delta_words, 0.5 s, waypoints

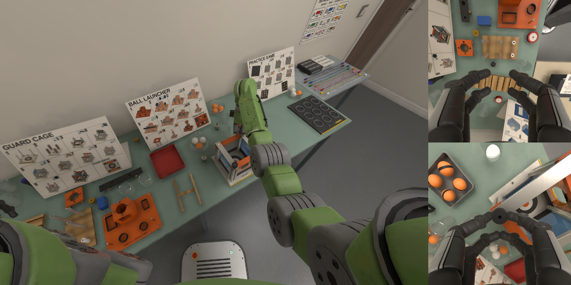R 126 658 547, 1 100 0, -8 0 -100, 21, tips 19 -18 147, 18 19 146, -18 6 142, -18 -6 142. L -627 546 85, 0 100 0, 52 0 -86, 30, tips 18 23 146, 18 -23 147, -18 -23 147, -18 23 146. Base. Camera 831, 0 81 58, 100 0 0

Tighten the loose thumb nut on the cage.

R right 10 away 15 cw 62 close 15t500513495i500481493m500495498r500505498 L right 0 tipaway 0 open 1t500500500i500500500m500501500r500499500 B500501500
